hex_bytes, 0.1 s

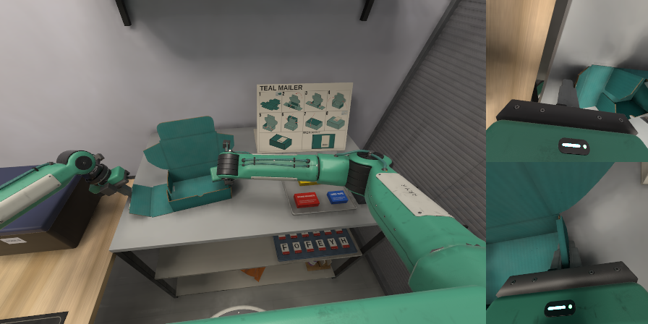R -71 602 506, -15 84 52, 96 0 27, 10. L -408 597 413, 35 93 11, 89 -37 28, 0. Base. Head -6 46. Camera 626, 0 72 70, 100 0 0

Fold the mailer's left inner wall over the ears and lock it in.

8017FD7FC800800800F027FD8698307F28037FAFFF800800800800800
